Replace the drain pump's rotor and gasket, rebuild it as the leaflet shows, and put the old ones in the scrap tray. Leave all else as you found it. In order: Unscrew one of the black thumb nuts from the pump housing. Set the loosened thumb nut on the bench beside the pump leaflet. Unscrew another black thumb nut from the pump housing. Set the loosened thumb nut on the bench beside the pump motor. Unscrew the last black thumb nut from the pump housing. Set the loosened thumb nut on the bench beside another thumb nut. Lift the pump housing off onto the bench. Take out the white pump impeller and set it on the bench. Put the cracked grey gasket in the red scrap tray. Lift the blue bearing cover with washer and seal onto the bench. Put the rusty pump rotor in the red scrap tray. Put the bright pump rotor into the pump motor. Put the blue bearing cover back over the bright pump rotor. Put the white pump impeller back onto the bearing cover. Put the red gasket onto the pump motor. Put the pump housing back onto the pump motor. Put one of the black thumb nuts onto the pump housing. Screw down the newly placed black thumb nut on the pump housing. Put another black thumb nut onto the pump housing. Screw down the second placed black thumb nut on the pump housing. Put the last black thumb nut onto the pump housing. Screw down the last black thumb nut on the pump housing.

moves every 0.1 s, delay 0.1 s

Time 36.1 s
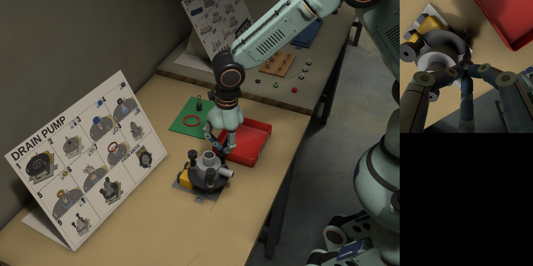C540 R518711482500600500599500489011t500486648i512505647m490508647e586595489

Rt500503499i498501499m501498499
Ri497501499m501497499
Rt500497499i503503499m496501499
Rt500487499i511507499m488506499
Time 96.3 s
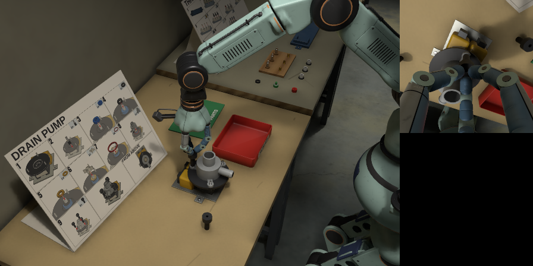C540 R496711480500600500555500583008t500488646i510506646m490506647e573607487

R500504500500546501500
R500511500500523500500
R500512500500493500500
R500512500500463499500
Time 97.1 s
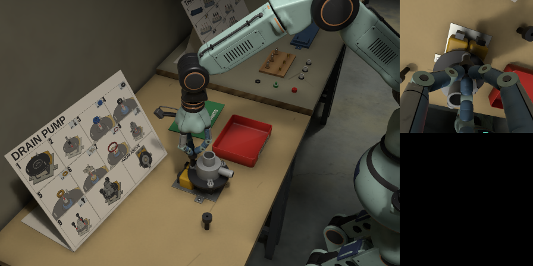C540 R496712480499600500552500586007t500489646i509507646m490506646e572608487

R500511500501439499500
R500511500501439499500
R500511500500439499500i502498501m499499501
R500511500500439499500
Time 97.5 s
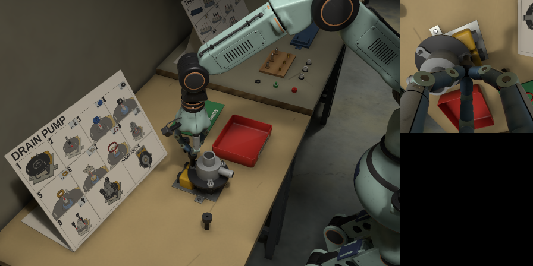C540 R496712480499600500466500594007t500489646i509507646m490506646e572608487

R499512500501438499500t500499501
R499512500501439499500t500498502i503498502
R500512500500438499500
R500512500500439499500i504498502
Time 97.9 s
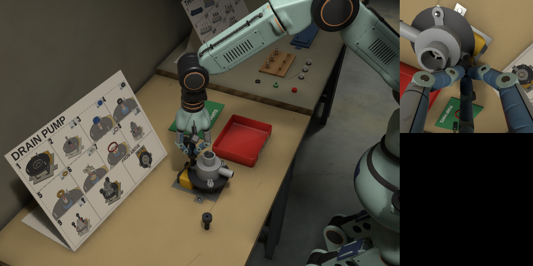C540 R496712480499600500405499532006t500489646i508506646m490506646e572608487

R500512500500440499500m499500501
R500512500500438499500i505498501
R500512500500438500500
R500512500500438500500
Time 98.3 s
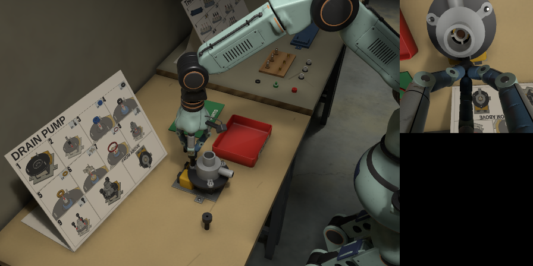C540 R496712480500600500416500446006t500489647i508506647m490505647e572608487

R499512499501439499500i505500501
R499512499501440499500t500497501
R500512499500439499500
R500512499499438499500i504501502
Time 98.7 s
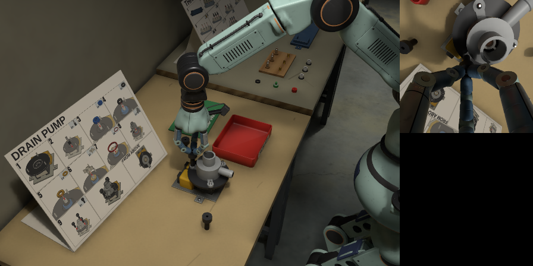C540 R496712480499600501500501400007t500489646i511504646m490506646e572608487

R500512500500439499500t500497502m498500502
R500511500500439499500i503502502
R500511500500439499500
R500512500500438499500i503503502
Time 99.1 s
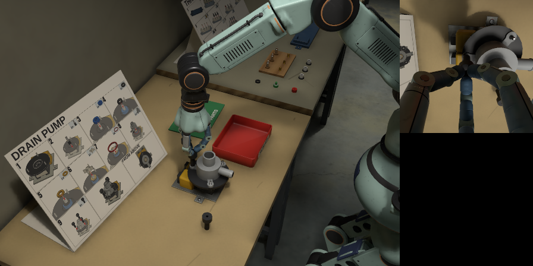C540 R496712480499600500570501429007t500489646i511504646m491505646e572608487

R500508500500451499500
R500501500500476499500m497500502
R500497500500493499500i503503503m497501502
Ri502503502
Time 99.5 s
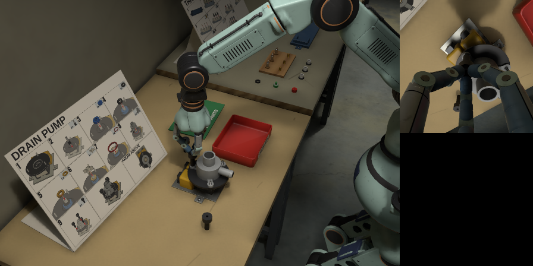C540 R496712480500600500599500486008t500488647i512505647m490505647e573608487

Rt500501499i498500499m500501499
Rt500502499i497499498m501500499
Rt500502499i497498498m502500499
R500500500500513500500m501500499
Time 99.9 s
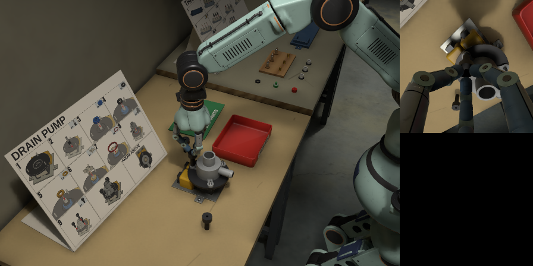C540 R496711480500600500599500488010t500487647i512507647m489506647e573607487

R500500500500537500500
R500500500500554500500
R500500500500560500500
R500500500500560500500
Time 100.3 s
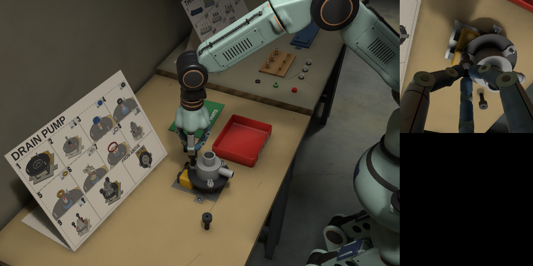C540 R496711480500600500576500435008t500488647i511506647m490506646e573607487

R500500500500559500500
R500501500500559500500
R500501500500560500500
R500500500500560500500
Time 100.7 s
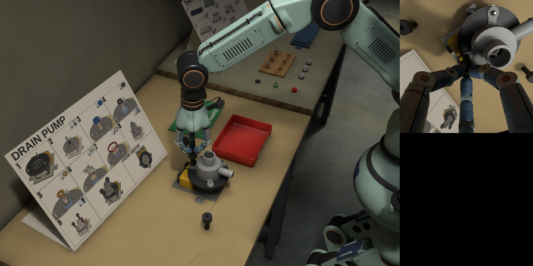C540 R496711480500600500497500400008t500488647i510506647m490506646e573607487

R500500500500560500500
R500500500500559500500
R500500500500560500500
R500500500500560500500
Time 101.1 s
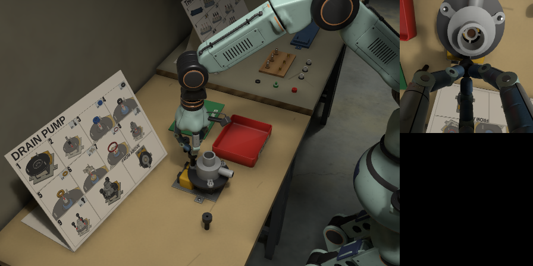C540 R496711480500600500420500440008t500488647i510506647m490506646e573607487

R500501500500560500500
R500501500500560501500
R500500500500560501500
R500500500500560500500
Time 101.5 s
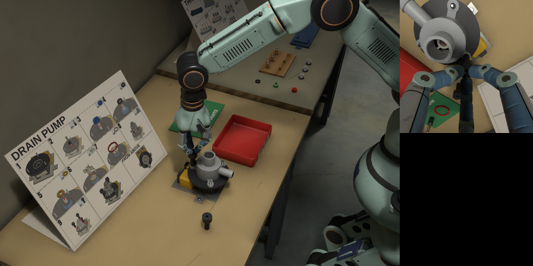C540 R496711480500600501403500525008t500488647i510506647m490506646e573607487

R500500500499560500500
R500500500500559501500
R501500500500560500500
R500500499500560500500
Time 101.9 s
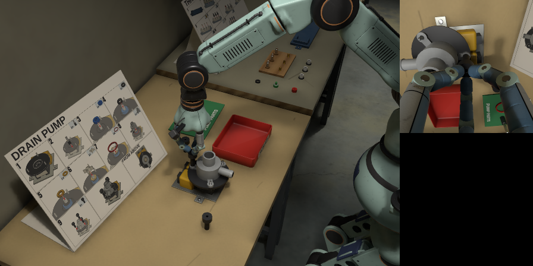C540 R496711480500600501459499591008t500488647i510506647m490506646e573607487

R500501500500559500500
R500501500500560501500
R500500500500560501500
R500499500500560500500
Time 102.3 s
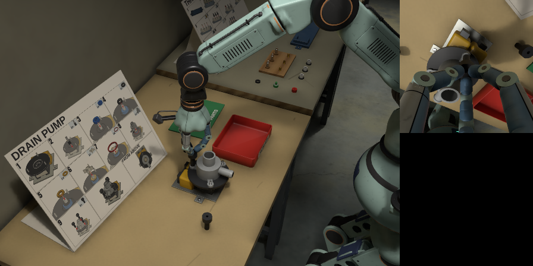C540 R496711480500600500556500583008t500488647i510506647m490506646e573607487

R500500500500559500500
R500504500500546500500
R500511500500523500500
R500512500500492500500
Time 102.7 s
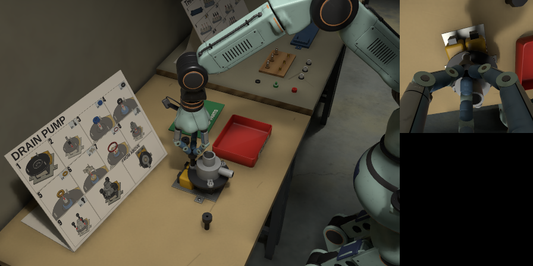C540 R496712480500600500594500534008t500488647i510506646m490506646e572608487

R500511499500463500500
R500511499500446499500i500501501
R500511499500440499500t500501499m500501501
R500511499500438499500
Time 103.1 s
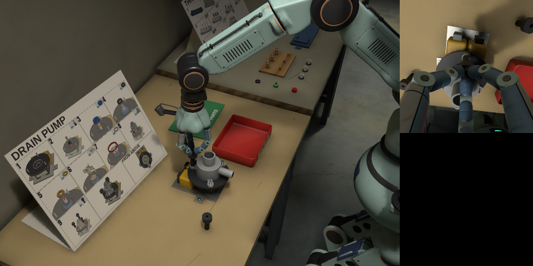C540 R496712480500600500562500578008t500488647i510506646m489506646e572608487

R500511500500439499500i501501502m501501502
R500511500500438499500
R500511499500438499500
R500511499500439499500t500502499
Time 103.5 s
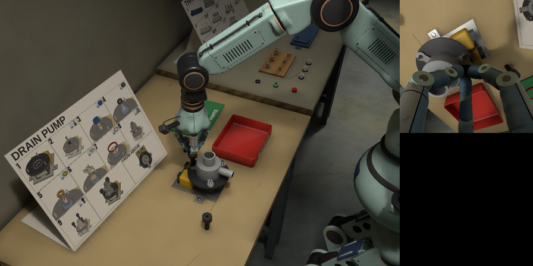C540 R496712480499600501466499594008t500487647i510505646m490505646e572608487

R500511499500439499500m500502502
R500511499500439499500
R500511500500439499500t500503499i501502502
R500511500500438498500m500503502
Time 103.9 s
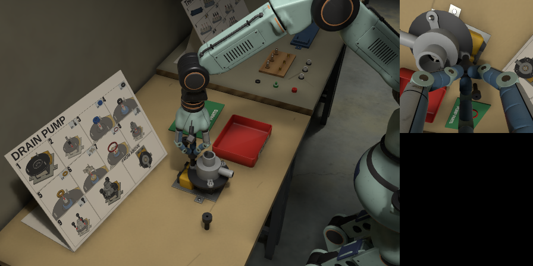C540 R496712480499600501410499543008t500487647i510505646m490505646e572608487

R500511500500439498500
R500511500500439499500t500504499
R501511500500439499500
R500511500501438499500i501503503m500504503
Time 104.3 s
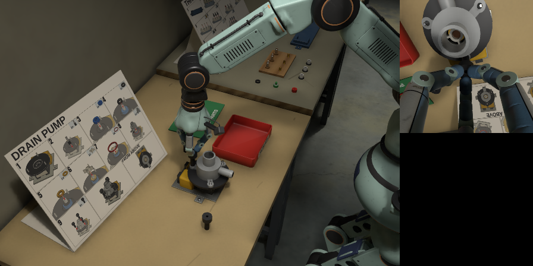C540 R496712480499600500410499457008t500487647i510505646m490505646e572607487

R500511500501438499500
R500512500501439498500t500504498i502503502
R500512500501439498500i502503502m499504502
R500512500501439499500
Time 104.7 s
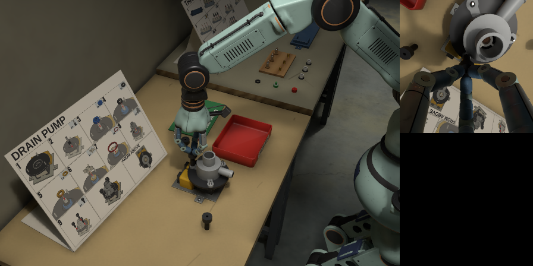C540 R496712480499600500478500402007t500488647i510506647m491505647e572607487

R500512500501438499500t500502499
R500512500501438499500t500498501m498505502
R500512500501439499500m498505501
R500512500501439499500
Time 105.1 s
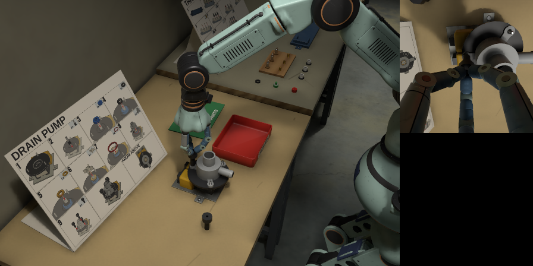C540 R496712480499600500563500422006t500490646i510506647m491505647e572608487

R500512500501439499500t500499500m497505501
R500508500500452499500t500499500
R500501499500475499500
R500497499t500498501m498504502
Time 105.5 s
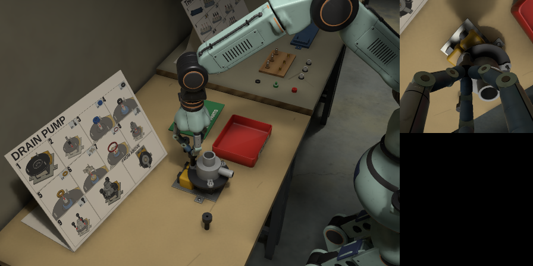C540 R496712481500600500599500485007t500489646i509506647m490507646e572608487

R501497500t500499500
Ri501500500m501497500
R500500500i499498499m502496499
Ri499498498
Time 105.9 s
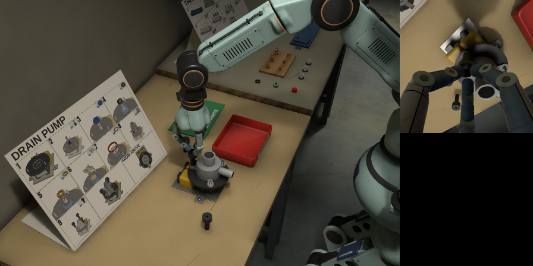C540 R496711480500600500599500487011t500488646i511508648m488508648e573607487

hold
R500500500500504500500
R500500500500525500500
R500500500500547500500
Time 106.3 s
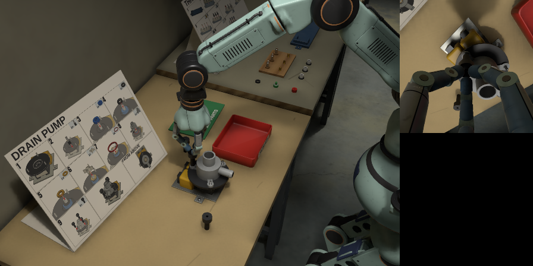C540 R496711480500600500598500481008t500488646i510506647m490506647e573607487

R500500500500558501500
R500500500500560501500
R500500500500560500500
R500501500500559500500
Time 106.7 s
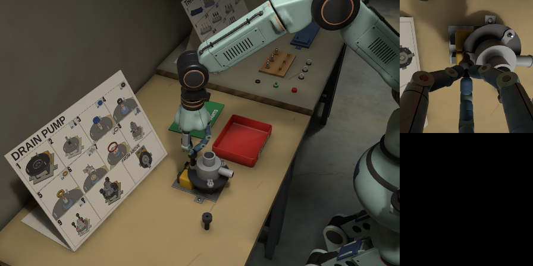C540 R496711480500600500550500413008t500488646i510506647m490506647e573607487

R500501500500559500500
R500500500500559500500
R500500500499560500500
R500500500499560500500
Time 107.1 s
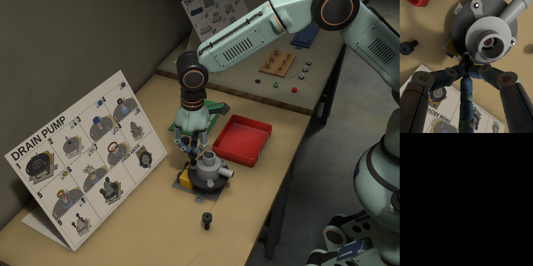C540 R496711480500600500464500407008t500488646i510506647m490506647e573607487

R500500500500560500500
R500500500500559500500
R500501500500559500500
R500501500500560500500
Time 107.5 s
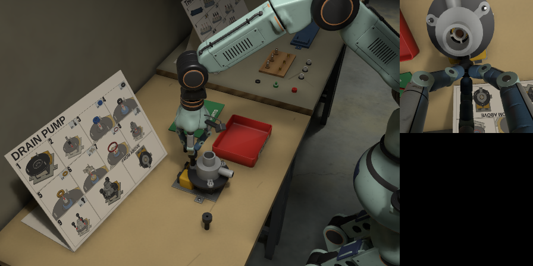C540 R496711480500600500405500470008t500488646i510506647m490506647e573607487

R500500500500560501500
R500500500500559501500
R501500500500560500500
R500500500500560500500
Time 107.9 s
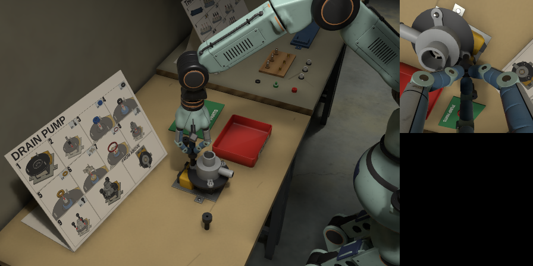C540 R496711480500600500417500556008t500488646i510506647m490506647e573607487

R500500500500560500500
R500500500500559501500
R500500500500559501500
R500500500500560500500
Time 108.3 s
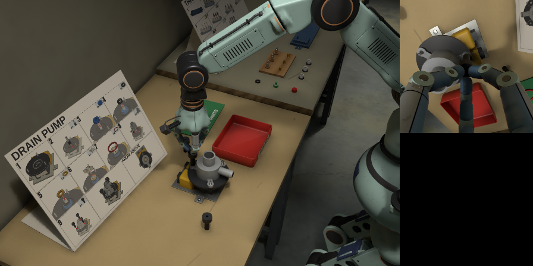C540 R496711480500600501491499600008t500488646i510506647m490506647e573607487

R500501500500560500500
R500501500500559501500
R500500500500560501500
R500501500500556500500
